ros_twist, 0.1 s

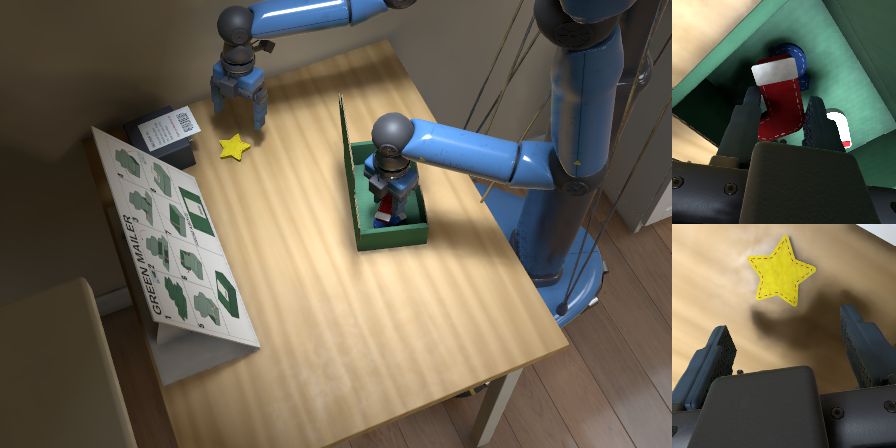R 593 -119 78, 11 18 -98, 83 -56 0, 89. L 308 134 71, 0 0 -100, 65 -76 0, 37. Base. Camera 466 995 1468, -3 -51 -86, -99 11 -3

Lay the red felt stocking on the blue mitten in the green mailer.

right_twist: {linear: {x: 0.000, y: 0.000, z: 0.000}, angular: {x: 0.00, y: 0.00, z: 0.00}}
right_gripper: {position: 0.089}
left_twist: {linear: {x: 0.005, y: -0.003, z: -0.107}, angular: {x: 0.00, y: 0.00, z: 0.00}}
left_gripper: {position: 0.000}
cmd_vel: {linear: {x: 0.000, y: 0.000}, angular: {z: 0.00}}
